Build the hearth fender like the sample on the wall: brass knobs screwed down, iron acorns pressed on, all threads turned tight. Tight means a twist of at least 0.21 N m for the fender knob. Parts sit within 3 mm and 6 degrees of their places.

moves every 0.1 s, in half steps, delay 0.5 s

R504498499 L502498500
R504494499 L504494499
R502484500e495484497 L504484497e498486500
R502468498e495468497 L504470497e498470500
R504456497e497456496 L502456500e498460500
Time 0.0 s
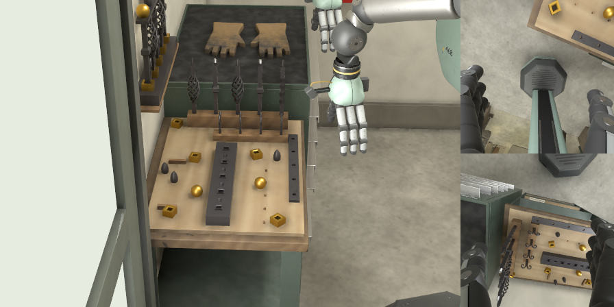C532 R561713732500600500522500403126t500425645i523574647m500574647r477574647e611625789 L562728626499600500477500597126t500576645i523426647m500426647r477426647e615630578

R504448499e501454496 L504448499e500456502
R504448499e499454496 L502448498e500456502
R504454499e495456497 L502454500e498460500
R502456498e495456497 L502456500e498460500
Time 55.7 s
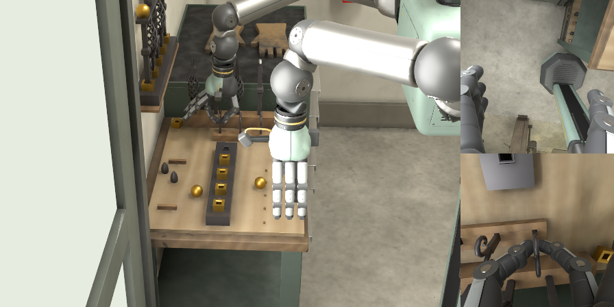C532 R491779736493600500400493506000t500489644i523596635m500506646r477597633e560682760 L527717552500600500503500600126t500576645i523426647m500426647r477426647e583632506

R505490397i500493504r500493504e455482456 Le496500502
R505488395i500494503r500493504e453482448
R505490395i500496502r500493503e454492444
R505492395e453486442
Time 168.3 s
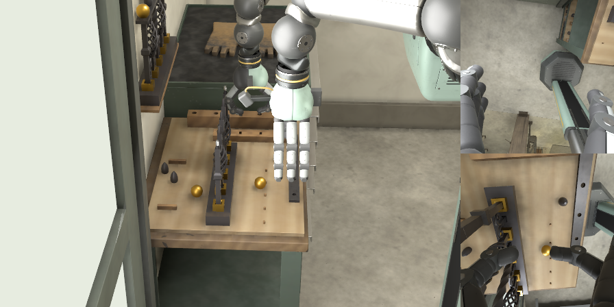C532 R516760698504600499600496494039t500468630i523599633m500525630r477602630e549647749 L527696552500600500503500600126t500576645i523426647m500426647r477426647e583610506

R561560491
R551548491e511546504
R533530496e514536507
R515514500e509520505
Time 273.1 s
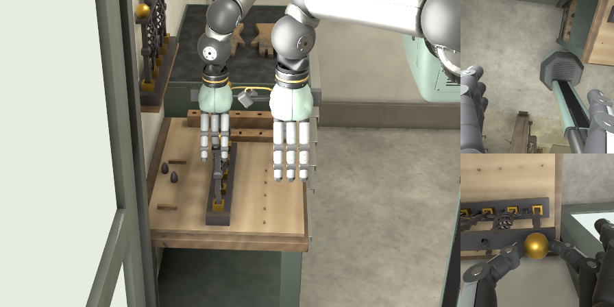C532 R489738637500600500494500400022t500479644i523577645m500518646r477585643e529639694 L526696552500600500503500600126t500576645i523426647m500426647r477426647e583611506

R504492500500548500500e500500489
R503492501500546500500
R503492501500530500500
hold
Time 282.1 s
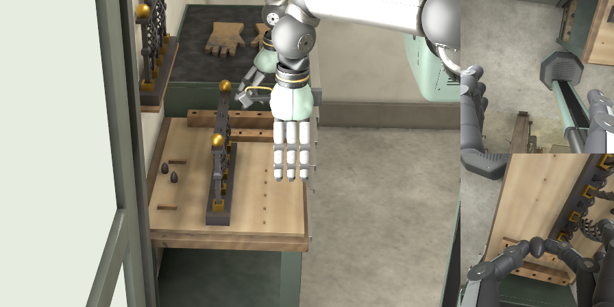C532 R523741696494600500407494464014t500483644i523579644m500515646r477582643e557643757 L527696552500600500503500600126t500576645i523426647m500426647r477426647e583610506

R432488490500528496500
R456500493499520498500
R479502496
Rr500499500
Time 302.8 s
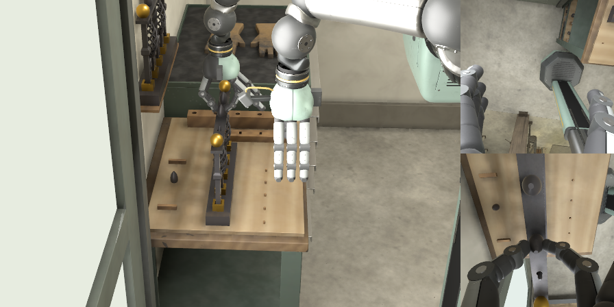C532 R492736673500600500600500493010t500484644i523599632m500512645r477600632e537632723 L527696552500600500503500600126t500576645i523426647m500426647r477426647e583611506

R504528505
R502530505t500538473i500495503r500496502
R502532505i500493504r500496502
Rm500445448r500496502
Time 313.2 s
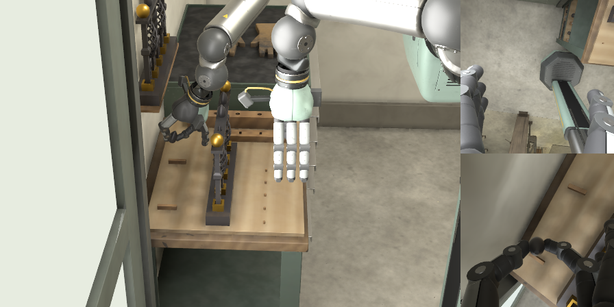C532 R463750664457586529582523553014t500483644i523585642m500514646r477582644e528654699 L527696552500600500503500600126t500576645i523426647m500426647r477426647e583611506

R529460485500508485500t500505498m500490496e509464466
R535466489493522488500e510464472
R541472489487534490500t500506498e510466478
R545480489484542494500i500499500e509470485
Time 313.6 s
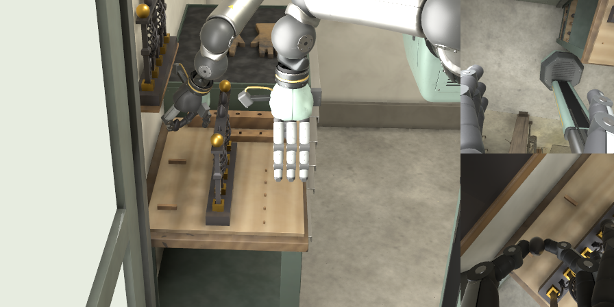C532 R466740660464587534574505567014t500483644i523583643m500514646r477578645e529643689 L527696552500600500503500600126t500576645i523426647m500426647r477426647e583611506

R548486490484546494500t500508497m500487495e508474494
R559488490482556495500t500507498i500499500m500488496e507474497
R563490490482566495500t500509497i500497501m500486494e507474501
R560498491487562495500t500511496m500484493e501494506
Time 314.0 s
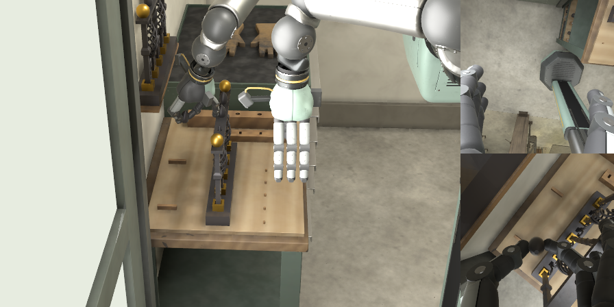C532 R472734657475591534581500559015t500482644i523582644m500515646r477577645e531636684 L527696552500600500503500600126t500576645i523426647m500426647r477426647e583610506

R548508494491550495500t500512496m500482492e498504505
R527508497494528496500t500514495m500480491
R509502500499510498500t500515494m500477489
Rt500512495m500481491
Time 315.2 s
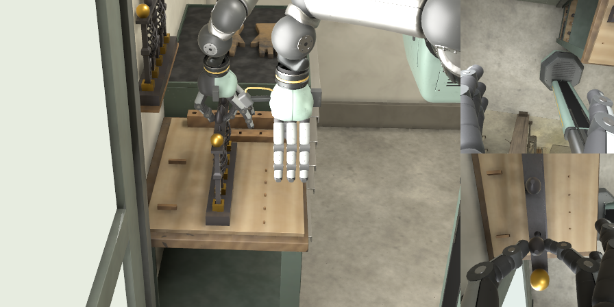C532 R491733652502597525600499493015t500482645i523578645m500514646r477577645e532628685 L527696551500600500503500600126t500576645i523426647m500426647r477426647e583610506

R503510503
hold
Rt500508497m500488495
Rt500510496m500485494
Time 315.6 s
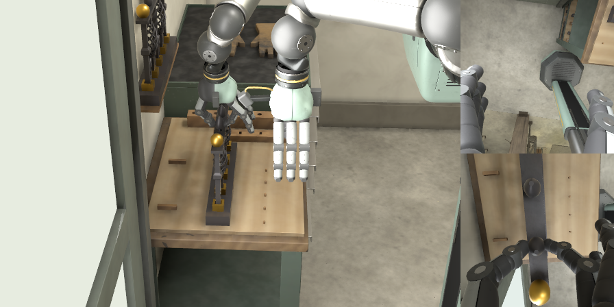C532 R491738653503597526600499493015t500482645i523578645m500514646r477577645e532631685 L526696552500600500503500600126t500576645i523426647m500426647r477426647e583610506

Rt500508497m500488495
Rt500502499m500496499
R503500503t500499500m500501500
Rt500499500
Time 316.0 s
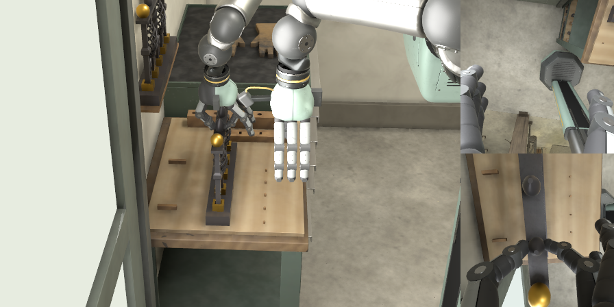C532 R491739653503597526600499493014t500482645i523578645m500514646r477577645e531632685 L527696552500600500503500600126t500576645i523426647m500426647r477426647e583610506

R503498503497500499500t500499500m500501500
R502492505485500500500t500499500
R503486507471500504500t500496500i500502499m500503500r500502499
R505482511465500504500m500503500
R505482511467498504500t500498500i500506497m500503500r500506497
R502488505479498503500i500514492m500502500r500514492
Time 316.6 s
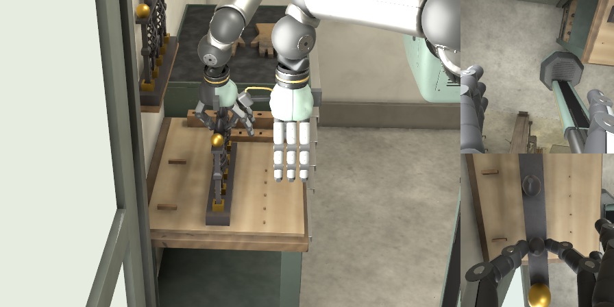C532 R491739653503597526600499493017t500481644i523578645m500516646r477577645e531632685 L527696552500600500503500600126t500576645i523426647m500426647r477426647e583610506

R503494501492500501500i500517490m500502500r500516491
R503498497i500516490
Ri500510492r500511492
Ri500505495r500508494
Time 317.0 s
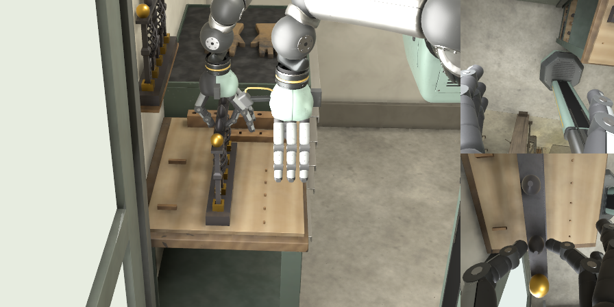C532 R491736654501600506600499493023t500478645i523579644m500519646r477579644e532630701 L527696552500600500503500600126t500576645i523426647m500426647r477426647e583610506

Ri500504496r500506495
R503500507i500502498
Rr500501499
hold
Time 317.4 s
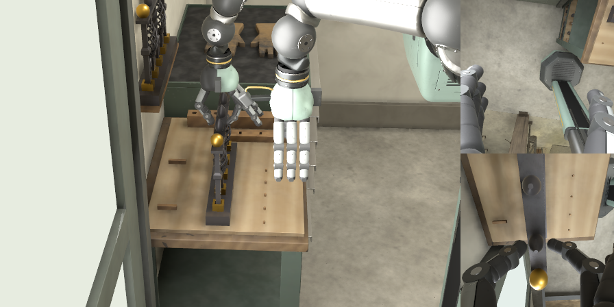C532 R491735654500600500600500494025t500478645i523599632m500521646r477596634e533630708 L527696551500600500503500600126t500576645i523426647m500426647r477426647e583611506

Ri500506495
hold
Ri500506494
Rt500503500i500502498m500497500
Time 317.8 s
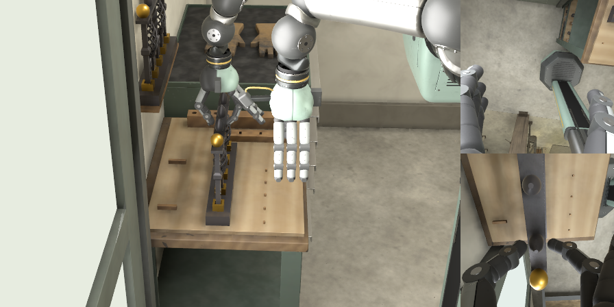C532 R491736655500600500600500494026t500478645i523598634m500521646r477602630e533630708 L527696552500600500503500600126t500576645i523426647m500426647r477426647e583611506

R502500504t500504500i500501499m500495500
hold
R503500503t500504500m500495500
Rt500504500m500495500
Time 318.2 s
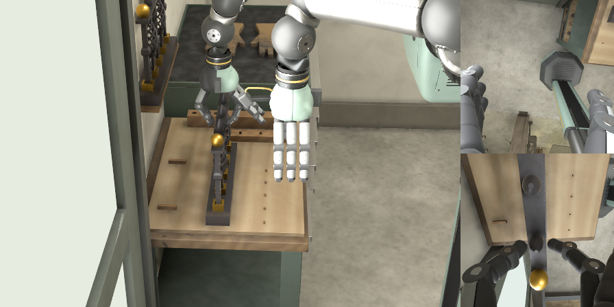C532 R491736654500600500600500494026t500478645i523602630m500521646r477602629e533630708 L527696551500600500503500600126t500576645i523426647m500426647r477426647e583611506

R503500501t500504500m500495500
Rt500507498m500489496
Rt500524488i500499501m500464478r500495504
R503502503t500537475i500496503m500449455r500494505
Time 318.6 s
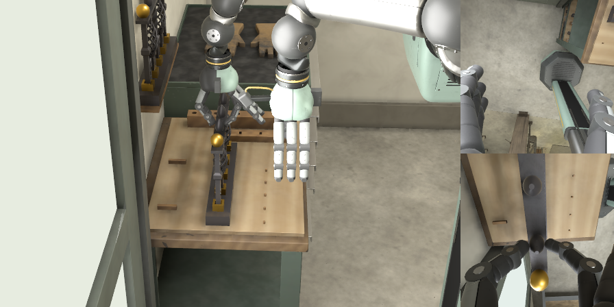C532 R491736655500600500600500494017t500481644i523600631m500516646r477602629e533630708 L527696552500600500503500600126t500576645i523426647m500426647r477426647e583611506

R503504503t500541469i500493505m500447446r500494505
R503508503i500493505m500446447r500494505
R503514501t500540471i500493505r500494505
R503518503t500539472i500493504r500493505
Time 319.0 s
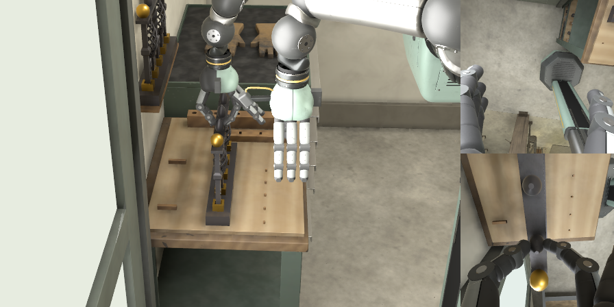C532 R491736654500600500600500494012t500483645i523600631m500514647r477602629e533630708 L527696552500600500503500600126t500576645i523426647m500426647r477426647e583611506

R503524503t500538473i500493504r500493504
R503528503t500538472i500493504r500495503
R503530503i500493504r500494503
R503530503i500493504r500494504
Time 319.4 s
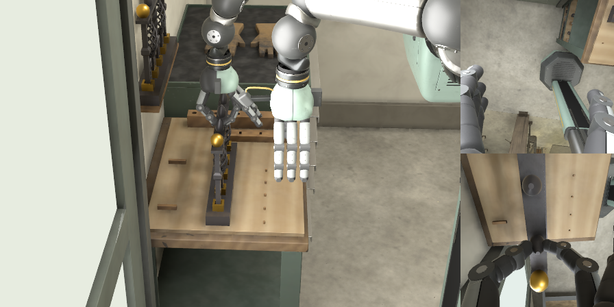C532 R491736654500600500600500494009t500486643i523593637m500513645r477595636e533631708 L527696552500600500503500600126t500576645i523426647m500426647r477426647e583611506

R503530503
hold
Rt500537474i500498501m500444449r500500499
hold
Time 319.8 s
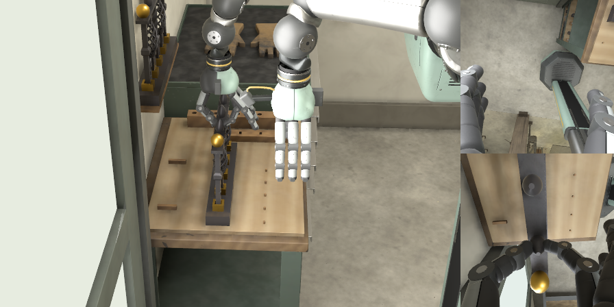C532 R491737654499600499600501493009t500487642i523585642m500514645r477587641e532631708 L527696552500600500503500600126t500576645i523426647m500426647r477426647e582610506

R505522502i500499500r500500499
R505514502r500496502
R505506502
R505498502
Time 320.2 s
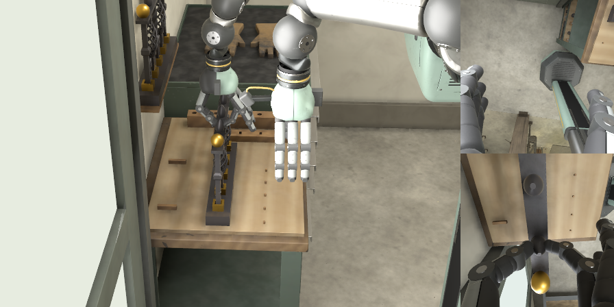C532 R491737654500600499600500493009t500488641i523579645m500515644r477582644e532632708 L527696552500600500503500600126t500576645i523426647m500426647r477426647e582610506

R505496502
hold
hold
hold
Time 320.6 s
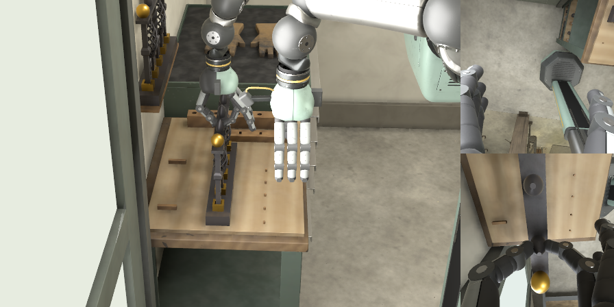C532 R491737654500600500600500494009t500488642i523578645m500515644r477580644e532632708 L527696552500600500503500600126t500576645i523426647m500426647r477426647e582611506

hold
R504496500
hold
hold
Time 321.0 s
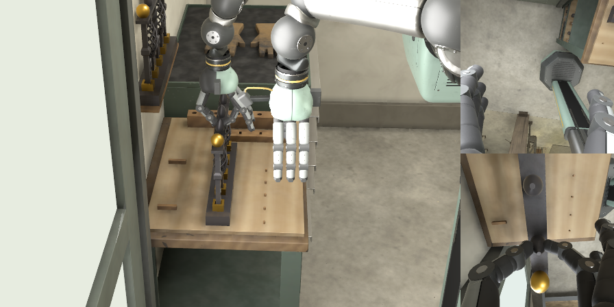C532 R491737654500600500600500494009t500487642i523578645m500514645r477578645e533631708 L527696552500600500503500600126t500576645i523426647m500426647r477426647e583611506

Rt500521489m500465480
R503498501t500499500m500499500
Rm500501500
R503500501
Rt500501499e499498494
R503496501t500500499m500500499
R503474503t500496500i500502499m500504500r500502499
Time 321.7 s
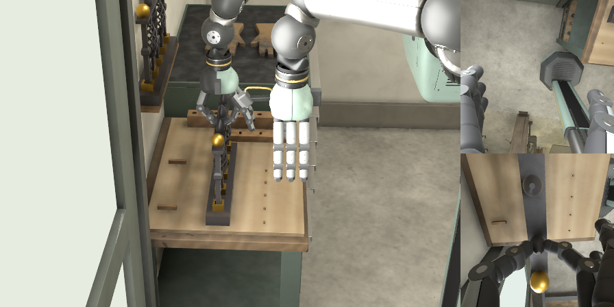C532 R491737654500600500600500494009t500487642i523578645m500514645r477578645e533631708 L526696552500600500503500600126t500576645i523426647m500426647r477426647e583611506

R508452508t500489501i500512493m500510501r500513493
R518446531t500485502i500517491m500513501r500514492
R533458555t500484502i500516490m500514501r500514492
R543476577t500485501i500512491m500513500r500512491
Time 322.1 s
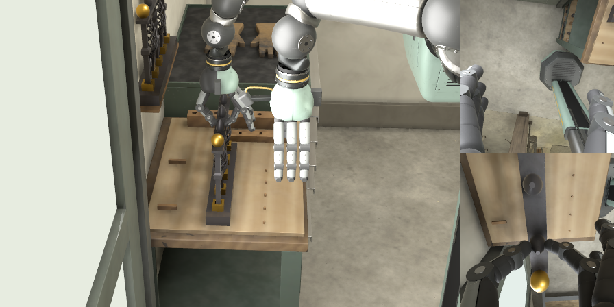C532 R491737654500600500600500494014t500484643i523578645m500516645r477578645e533631708 L527696552500600500503500600126t500576645i523426647m500426647r477426647e583611506

R547490588i500505496m500510501r500510492e535484581
R548496590t500493500i500507494r500507494
R550494589i500507493
R550496585i500504496m500501500r500502498
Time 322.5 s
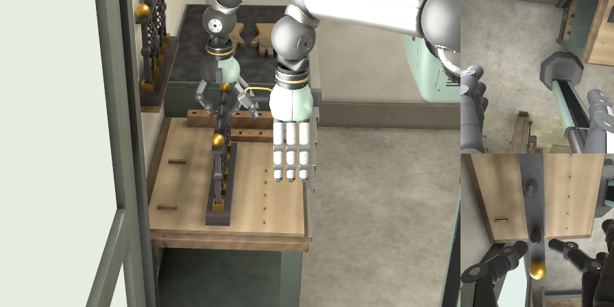C532 R494728658500600500600500494035t500474644i523592638m500526646r477589639e536624715 L527696551500600500503500600126t500576645i523426647m500426647r477426647e583611506

R551496587i500504496
R549496588500500500500i500502498r500501499
R549496588e561502569
R550496589e566504567
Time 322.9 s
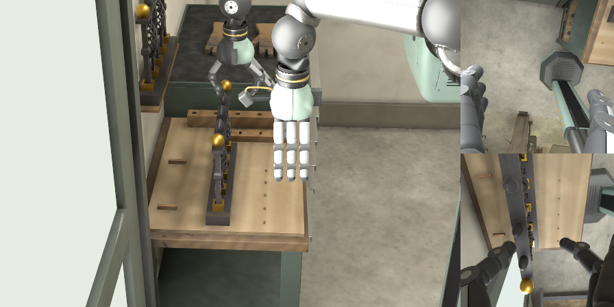C532 R502725674500600499600500494057t500462645i523598634m500537647r477600631e543622729 L527696552500600500503500600126t500576645i523426647m500426647r477426647e583611506

R548496586i500502498e567512564
R545496583e568518560
R542496576
R533496555
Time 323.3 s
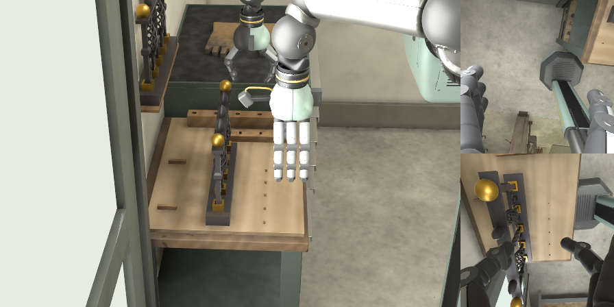C532 R513725692500600499600500494060t500461645i523598633m500538647r477602629e554623747 L527696552500600500503500600126t500576645i523426647m500426647r477426647e583611506

R523498538
R512498519
hold
hold
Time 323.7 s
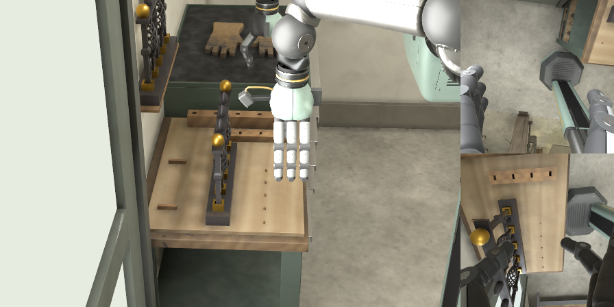C532 R523724711500600499600500494060t500461645i523596635m500538647r477602629e570625762 L527696552500600500503500600126t500576645i523426647m500426647r477426647e583611506

hold
hold
hold
hold
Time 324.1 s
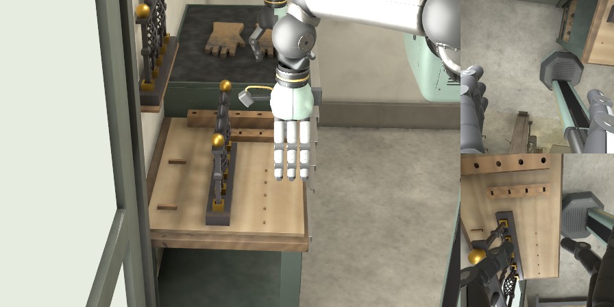C532 R528723720500600499600500494060t500461645i523596635m500538647r477602629e579628768 L527696552500600500503500600126t500576645i523426647m500426647r477426647e583610506

hold
hold
hold
hold
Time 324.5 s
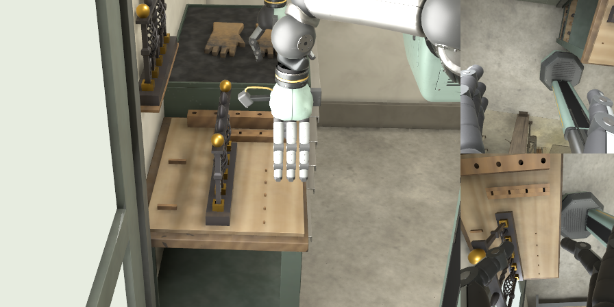C532 R528723720500600500600500494060t500461645i523596635m500538647r477602629e579628768 L527696552500600500503500600126t500576645i523426647m500426647r477426647e583611506

hold
hold
hold
hold
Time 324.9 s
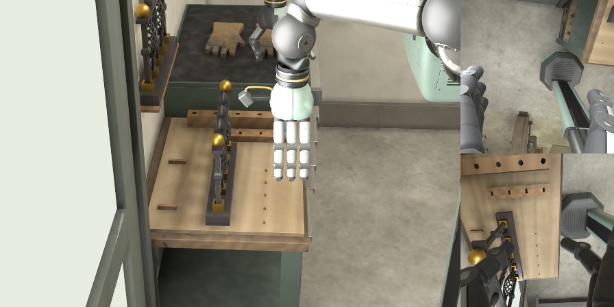C532 R528723720500600500600500494060t500461645i523596635m500538647r477602629e579628768 L527696552500600500503500600126t500576645i523426647m500426647r477426647e583611506

hold
hold
hold
hold
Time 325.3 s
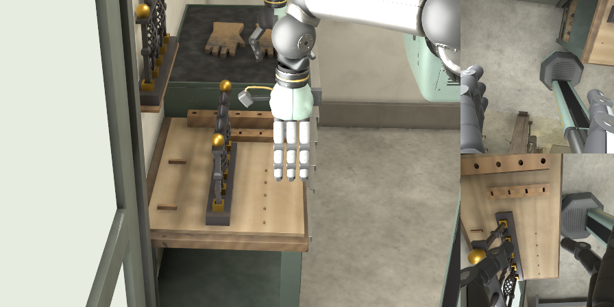C532 R528723720500600500600500494060t500461645i523596635m500538647r477602629e579628768 L527696552500600500503500600126t500576645i523426647m500426647r477426647e583611506

done
